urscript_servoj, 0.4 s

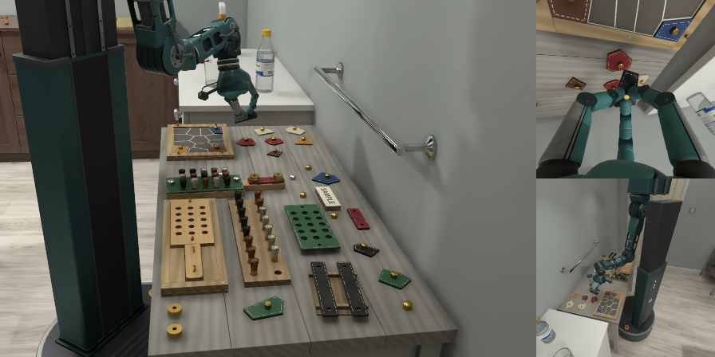R joints -90 6 94 -16 -109 -19, 117 392 103, 5 50 -87, -35 82 45, 7, tips 0 -11 152, 11 7 152, -11 6 152. Torso joints 762. Base. Camera 821 -853 576, -40 81 -43, 89 46 5
servoj([-1.5722, 0.1088, 1.6483, -0.2861, -1.8975, -0.3399])
rq_move(242)
set_thumb([0.000, -0.011, 0.152])
set_index([0.011, 0.007, 0.152])
set_middle([-0.011, 0.006, 0.152])
set_torso([0.762])
set_base([0.000, 0.000, 0.0000])

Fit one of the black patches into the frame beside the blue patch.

servoj([-1.5666, 0.1468, 1.6083, 0.2466, -1.9270, 0.3286])
rq_move(255)
set_thumb([0.000, -0.005, 0.150])
set_index([0.003, 0.002, 0.148])
set_middle([-0.002, 0.002, 0.148])
set_base([0.000, 0.000, -0.0006])
